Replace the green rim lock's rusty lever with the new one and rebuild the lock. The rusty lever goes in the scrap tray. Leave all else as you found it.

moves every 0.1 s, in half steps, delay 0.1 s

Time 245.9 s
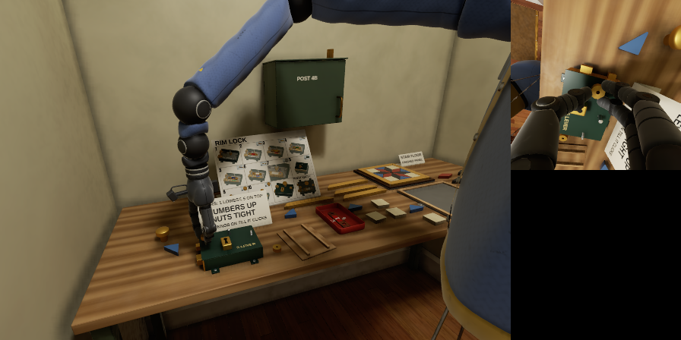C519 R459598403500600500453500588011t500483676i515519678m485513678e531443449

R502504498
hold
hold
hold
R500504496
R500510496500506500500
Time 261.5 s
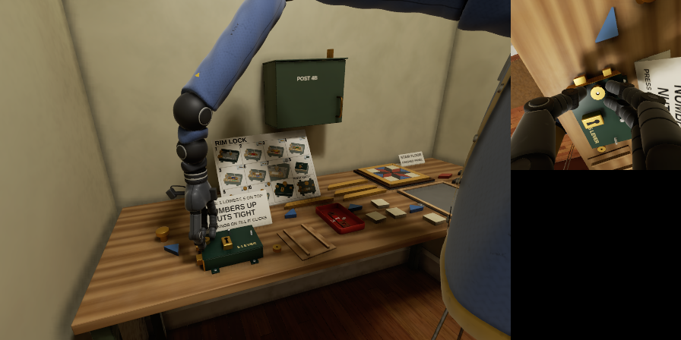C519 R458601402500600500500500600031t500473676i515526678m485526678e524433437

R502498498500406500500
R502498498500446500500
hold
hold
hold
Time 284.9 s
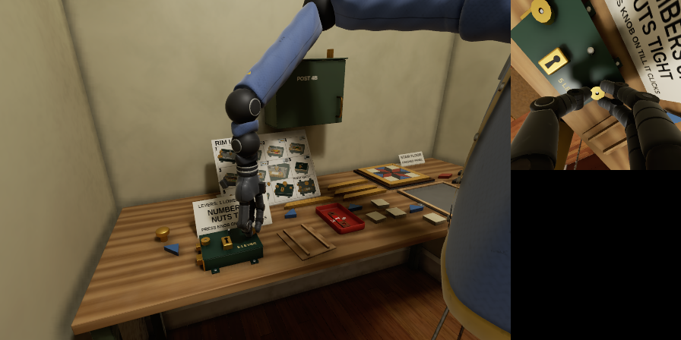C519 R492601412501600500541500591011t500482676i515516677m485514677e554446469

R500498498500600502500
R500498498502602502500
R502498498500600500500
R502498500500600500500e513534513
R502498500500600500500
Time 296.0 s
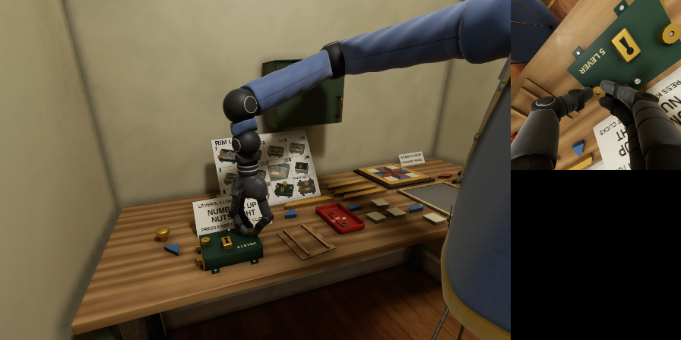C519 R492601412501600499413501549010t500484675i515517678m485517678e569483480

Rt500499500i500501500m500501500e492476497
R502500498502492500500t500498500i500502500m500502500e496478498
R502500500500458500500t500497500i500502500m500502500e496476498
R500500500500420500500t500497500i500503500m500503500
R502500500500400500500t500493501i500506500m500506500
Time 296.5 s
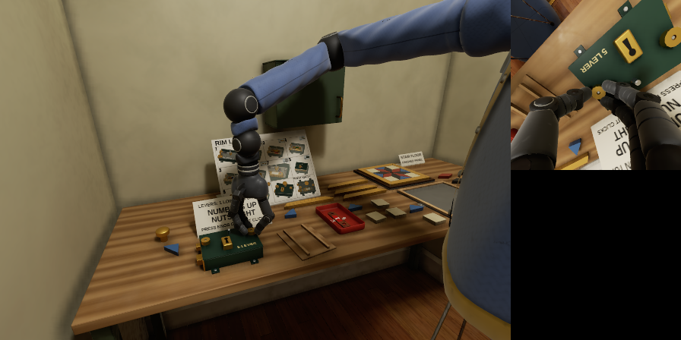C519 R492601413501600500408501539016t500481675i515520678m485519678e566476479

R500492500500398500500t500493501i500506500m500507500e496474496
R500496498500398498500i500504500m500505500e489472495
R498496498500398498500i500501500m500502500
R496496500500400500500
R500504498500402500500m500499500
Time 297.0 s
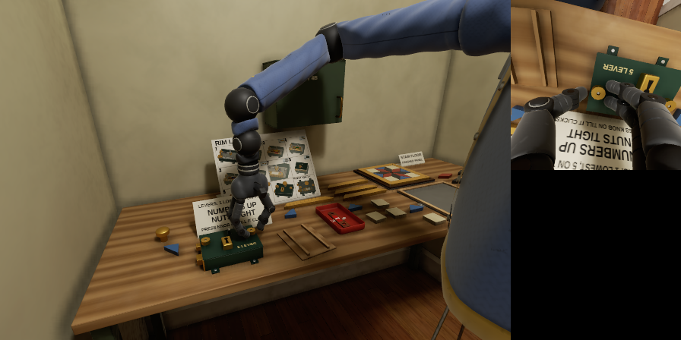C519 R492601413501600500413500450030t500474676i515526678m485526678e565469478

R498496500500406500500
R498496498500408498500
R498496498500406498500
R498496498500402500500
R498498498500398500500e491474493
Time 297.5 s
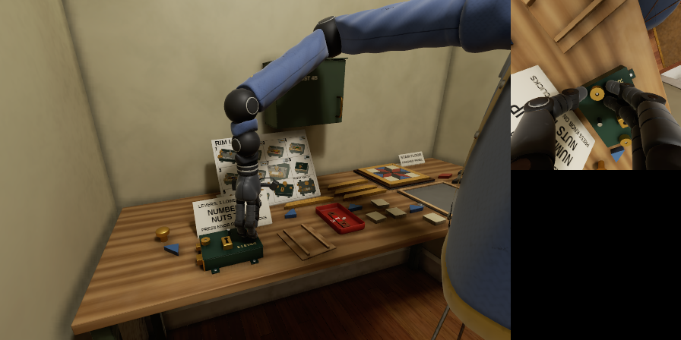C519 R492601413501600500482500402030t500473676i515526678m485526678e563465477

R498498496500398500500
R498496496500398500500
R498496496500400500500e487470487
R498498498502398500500
R500498496502398500500
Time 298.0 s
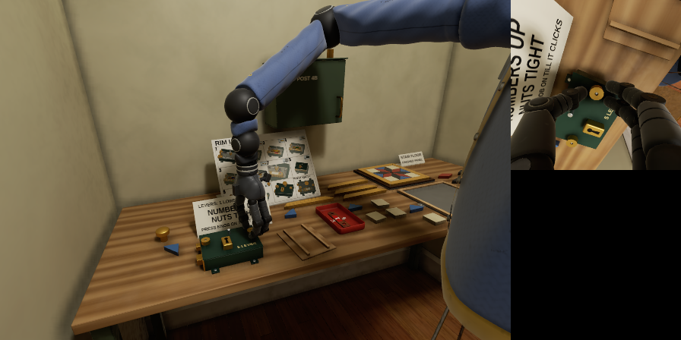C519 R491601413500600500567500426030t500473676i515526678m485525678e560457474

R499496494500398498500e487476489
R499496494500400498500
R500498496500398498500e485470485
R502498496500398500500
R499496494500398500500e486466483
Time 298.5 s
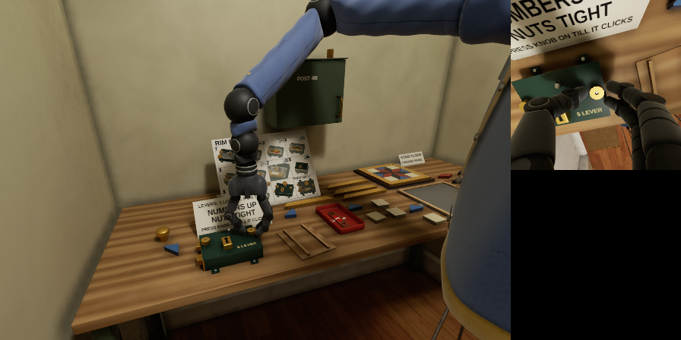C519 R491601413501600500600499509030t500473676i515526678m485525678e555450470

R502496496500400500500
R502498496500398498500
R502498496500400498500e484470481
R502498496500398500500
R502496496500398500500
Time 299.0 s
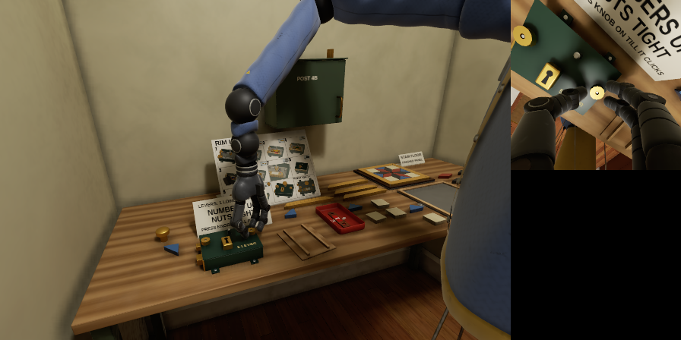C519 R491601412501600500553500585030t500473676i515526678m485525678e551441465

R504496498500398498500e484472479
R502498498500398498500
R502498498500398500500e482470474
R502498500500422500500
R500496498500460500500
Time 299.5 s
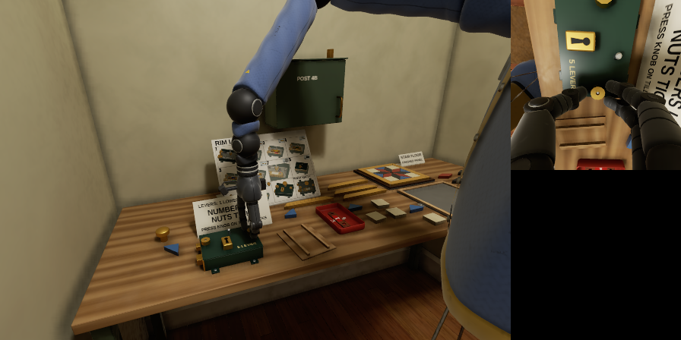C519 R492601412500600500464500593030t500473676i515526678m485525678e546432458

R500496498
hold
hold
Rt500504501i500495500m500495500e503514508
Re510522517
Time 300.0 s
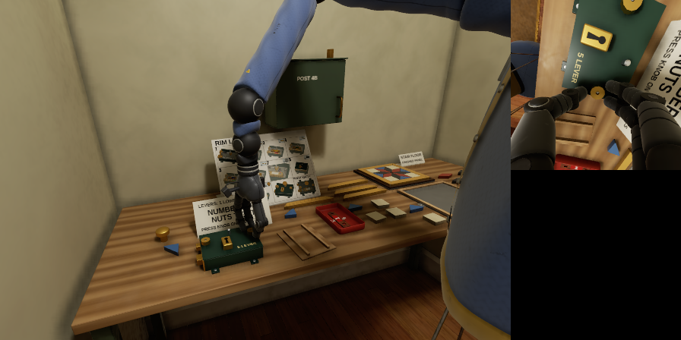C519 R492601412500600500448500586030t500473676i515526678m485525678e546430457

Rt500504500i500495500m500495500e512526519
Rt500506500i500495500m500495500e512524517
Rt500506500i500495500m500495500e514524519
R502498496500506500500t500505500i500495500m500495500e518536526
R500498496500538500500t500505498i500496499m500497499e523548532
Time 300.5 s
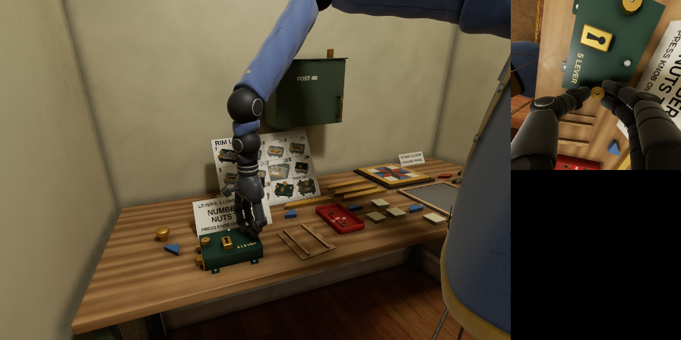C519 R492601412500600500448500586017t500480677i515519678m485519678e548435461

R500500498500574500500t500514493i500488495m500489495
R500500498502594500500t500523489i500482492m500482492
R498498498502602500500t500525487i500480491m500481491
R498498498500602500500t500525488
R500498500500602502500m500482493e518532518
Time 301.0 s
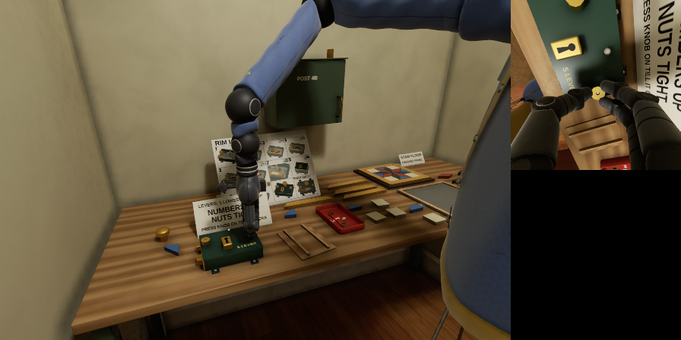C519 R492601412501600500509500600011t500483676i515517677m485516677e553446468

R500496500502600502500
R500496500502602500500
R502498500500602500500
R502498500500600500500e515532515
R502498500502602500500
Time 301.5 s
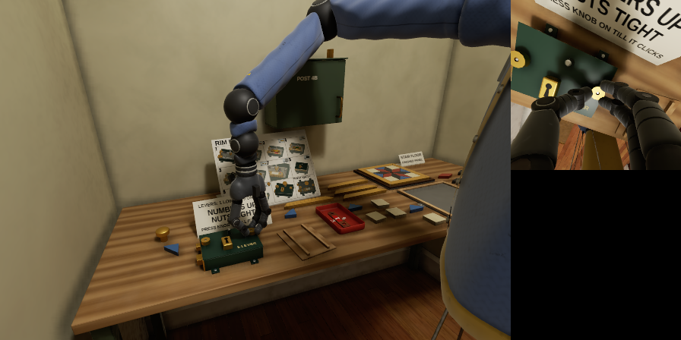C519 R491601412500600500585500553011t500483676i515516677m485516677e558454472

R502498500502602500500
R504498500500602500500e515532513
R504498500500602500500
R506498499502600500500
R506498499502602500500
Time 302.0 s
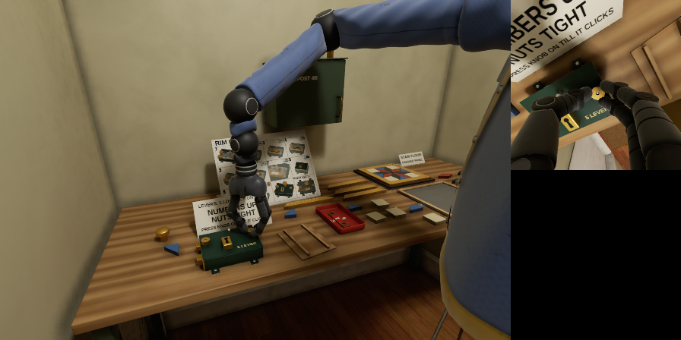C519 R491601413500600499593500464011t500483676i515516677m485515677e561462476

R506498499500600500500e513528509
R506498497500596500500
R506498497500592500500e506508503
R506498497500594500500
R506498495502596500500e507514505
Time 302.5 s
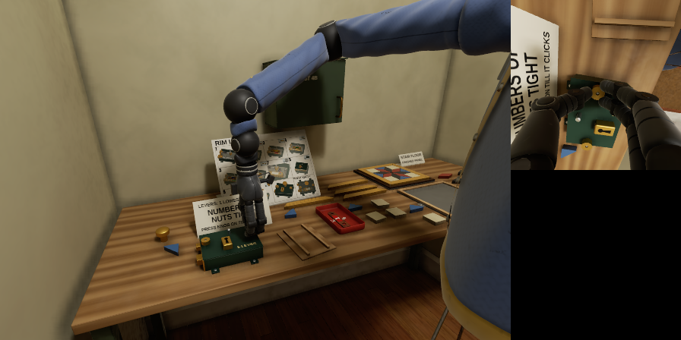C519 R491601414500600500531500405011t500483676i515516677m485516677e564468478

R506498495500600500500
R506498495500602500500
R506498495500602500500e509528507
R506498495500602500500
R503498494500602500500
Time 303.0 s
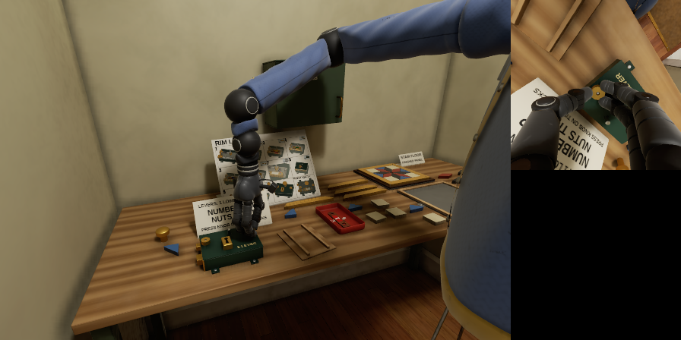C519 R492601414500600500445500417010t500483676i515516677m485516678e566474479

R503498494500600500500e511526505
R503498494500598500500
R501498494500598500500
R501498494500598500500e508524503
R501498494502598500500
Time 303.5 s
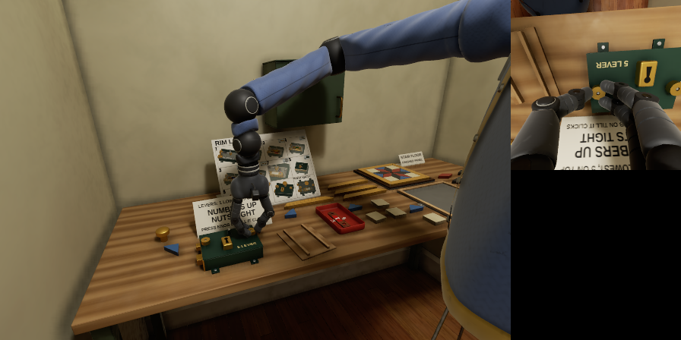C519 R492601413500600500400500492010t500483676i515517677m485516678e568480480

R502498496502584500500
R500498496500550500500
hold
R502498498t500523489
Rt500522489i500481492
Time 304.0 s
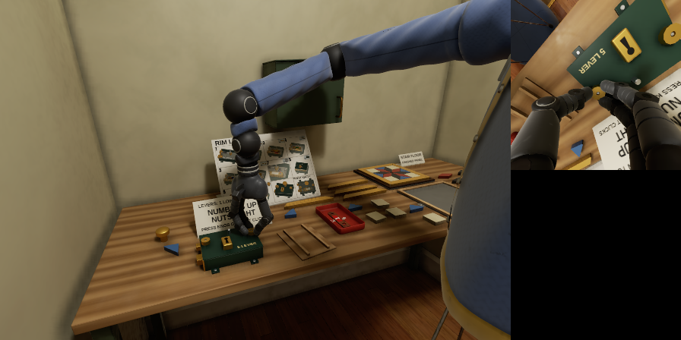C519 R492601412501600500412501548010t500483676i515517677m485516678e569484480

R502498498502500500500t500515493i500487495m500488495e498490500
Rt500504499i500497499m500497499e498486500
Rt500499500i500501500m500501500e498480500
Rt500498500i500502500m500502500e494476499
R500498498500486500500t500497500i500503500m500503500e494470497
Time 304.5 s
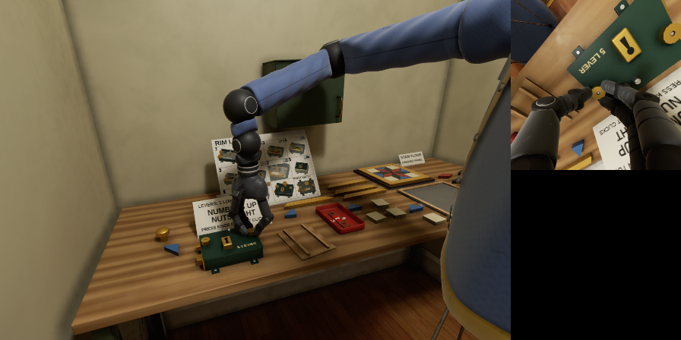C519 R492601412501600500413500548013t500482676i515518678m485518678e568482480

R500498498500450500500t500495500i500504500m500505500
R500496500500416500500t500493500i500506500m500507500e498476500
R502502500500402498500i500504500
R500496500500400498500m500503500e496476498
R498494500500400498500
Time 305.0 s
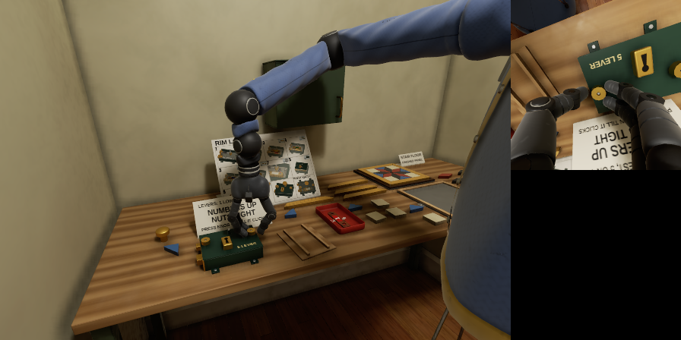C519 R493602413500600500400500499028t500475676i515525678m485525678e566475479

R500498498500400500500t500499500e494474497
R498496498500398500500
R498496500500402500500
R500502498500408498500e500502498
R498498500500408498500
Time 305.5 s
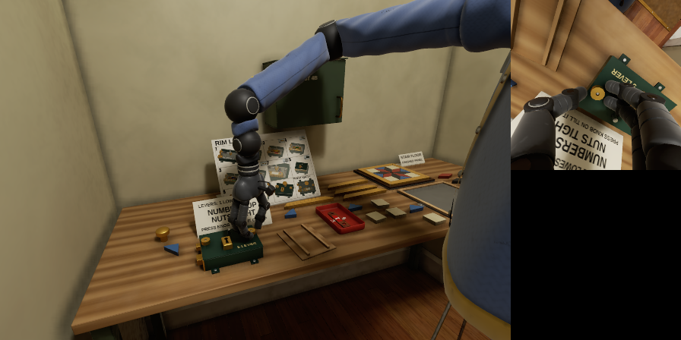C519 R492601413500600500439500421030t500473676i515525678m485526678e564468478

R498498498500404498500
R496494498500400500500e489470493
R498498496500400500500
R498496496500398500500
R500498496500398498500e489476491
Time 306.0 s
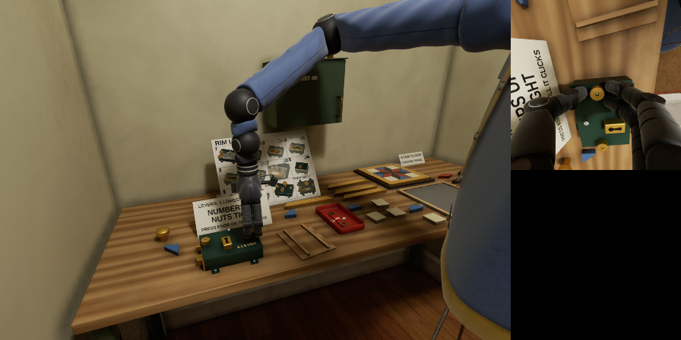C519 R491601413500600500522500402030t500473676i515525678m485525678e562463476

R500496496500400498500
R498496496500398500500e487468487
R498496496500398500500
R500498496500398500500
R499498494500398500500e487472487
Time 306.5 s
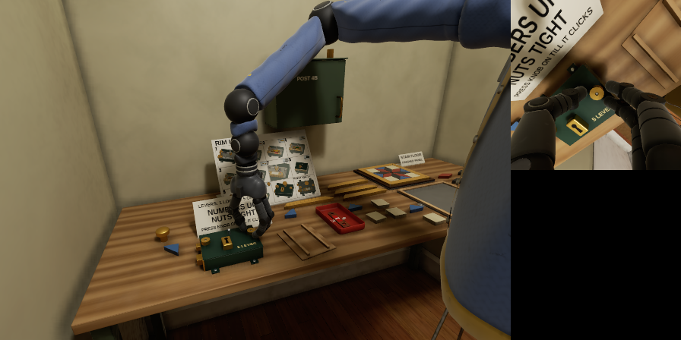C519 R491601413501600500591499459030t500473676i515525678m485525678e558455473

R502498496500398500500
R500496496500400500500
R502498496500400498500e485474485
R500496496500398498500
R500496496500400500500
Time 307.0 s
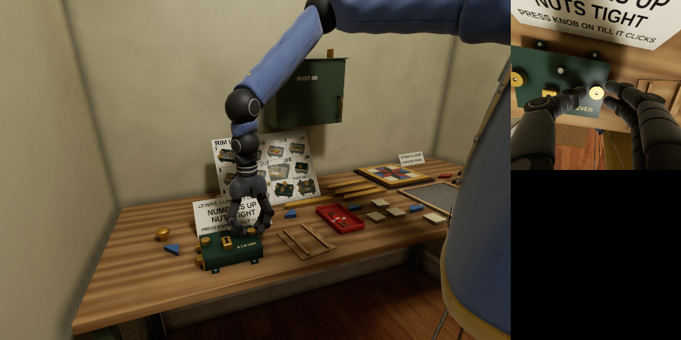C519 R491602412501600500588500548030t500473676i515525678m485525678e554447469

R503498494500398500500e484472481
R504498496500400500500
R502496498500400500500
R502498498500398500500e484470477
R502496498500398498500
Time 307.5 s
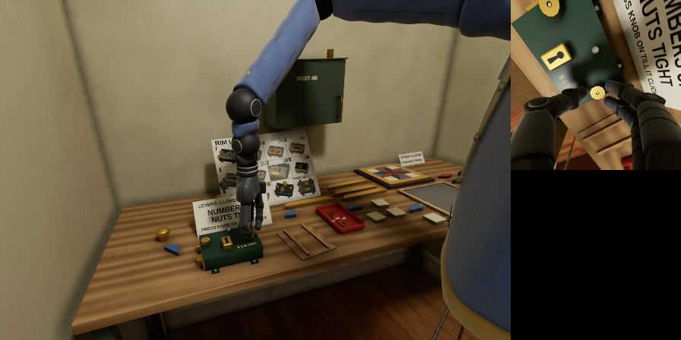C519 R492602412500600500515500599030t500473676i515525678m485525678e550439464

R502498498500400498500
R500496498500430500500
R502498498500468500500
hold
hold
